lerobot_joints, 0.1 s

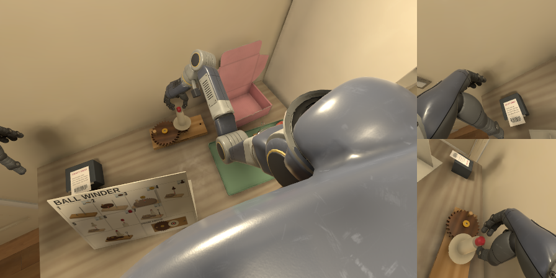R joints 6 34 6 73 32 -94 -66, 553 -181 216, 1 0 -100, 50 87 0, 30, tips 15 24 124, 23 69 125, 6 70 125, -10 41 63, -22 40 58. L joints 53 54 -48 107 41 -99 18, 508 289 390, 0 0 -100, -100 0 0, 96, tips 15 12 123, 21 -106 124, 4 -106 125, -13 -107 122, -28 -104 102. Torso joints 733. Base. Head -33 62. Camera 88 -34 795, 39 -26 -88, -55 -84 0
{"right_j1.pos": 6.5, "right_j2.pos": 34.4, "right_j3.pos": 6.1, "right_j4.pos": 73.3, "right_j5.pos": 31.8, "right_j6.pos": -93.6, "right_j7.pos": -66.3, "right_grip.pos": 32, "right_thumb_x.pos": 15.5, "right_thumb_y.pos": 24.1, "right_thumb_z.pos": 124.3, "right_index_x.pos": 23.2, "right_index_y.pos": 68.9, "right_index_z.pos": 125.0, "right_middle_x.pos": 6.1, "right_middle_y.pos": 69.9, "right_middle_z.pos": 124.7, "right_ring_x.pos": -9.7, "right_ring_y.pos": 40.9, "right_ring_z.pos": 63.0, "right_little_x.pos": -21.8, "right_little_y.pos": 39.6, "right_little_z.pos": 57.6, "left_j1.pos": 53.4, "left_j2.pos": 53.6, "left_j3.pos": -47.9, "left_j4.pos": 106.6, "left_j5.pos": 40.6, "left_j6.pos": -98.7, "left_j7.pos": 17.8, "left_grip.pos": 100, "left_thumb_x.pos": 15.1, "left_thumb_y.pos": 12.0, "left_thumb_z.pos": 123.1, "left_index_x.pos": 21.1, "left_index_y.pos": -105.7, "left_index_z.pos": 124.2, "left_middle_x.pos": 4.0, "left_middle_y.pos": -106.2, "left_middle_z.pos": 125.3, "left_ring_x.pos": -12.5, "left_ring_y.pos": -106.9, "left_ring_z.pos": 121.5, "left_little_x.pos": -28.1, "left_little_y.pos": -104.4, "left_little_z.pos": 102.2, "t1.pos": 733.1, "forward.pos": 0.0, "left.pos": 0.0, "turn_left.pos": 0.0, "pan.pos": -33.1, "tilt.pos": 61.9}

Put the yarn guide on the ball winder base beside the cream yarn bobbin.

{"right_j1.pos": 6.5, "right_j2.pos": 35.6, "right_j3.pos": 6.0, "right_j4.pos": 74.8, "right_j5.pos": 31.8, "right_j6.pos": -95.9, "right_j7.pos": -64.8, "right_grip.pos": 32, "right_thumb_x.pos": 15.6, "right_thumb_y.pos": 24.4, "right_thumb_z.pos": 124.3, "right_index_x.pos": 22.8, "right_index_y.pos": 69.0, "right_index_z.pos": 125.0, "right_middle_x.pos": 5.5, "right_middle_y.pos": 70.6, "right_middle_z.pos": 124.8, "right_ring_x.pos": -9.7, "right_ring_y.pos": 40.9, "right_ring_z.pos": 65.0, "right_little_x.pos": -21.7, "right_little_y.pos": 39.6, "right_little_z.pos": 58.7, "left_j1.pos": 53.4, "left_j2.pos": 53.6, "left_j3.pos": -47.9, "left_j4.pos": 106.6, "left_j5.pos": 40.5, "left_j6.pos": -98.7, "left_j7.pos": 17.8, "left_grip.pos": 100, "left_thumb_x.pos": 15.1, "left_thumb_y.pos": 12.0, "left_thumb_z.pos": 123.1, "left_index_x.pos": 21.1, "left_index_y.pos": -105.7, "left_index_z.pos": 124.2, "left_middle_x.pos": 4.0, "left_middle_y.pos": -106.2, "left_middle_z.pos": 125.3, "left_ring_x.pos": -12.5, "left_ring_y.pos": -106.9, "left_ring_z.pos": 121.5, "left_little_x.pos": -28.1, "left_little_y.pos": -104.4, "left_little_z.pos": 102.2, "t1.pos": 733.1, "forward.pos": 0.0, "left.pos": 0.0, "turn_left.pos": 0.0, "pan.pos": -33.0, "tilt.pos": 61.9}
